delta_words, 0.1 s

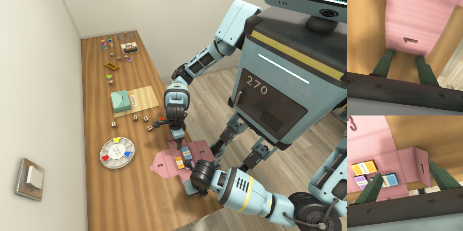R 10 716 410, 1 100 -3, -31 4 95, 94. L 100 761 176, 1 100 -4, 95 1 32, 48. Base. Camera 1573, 0 79 62, 100 0 0

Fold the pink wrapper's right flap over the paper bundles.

R right 7 down 22 near 19 tipnear 2 tipright 1 close 2 L left 2 down 1 away 3 tipaway 1 open 1 B500500501
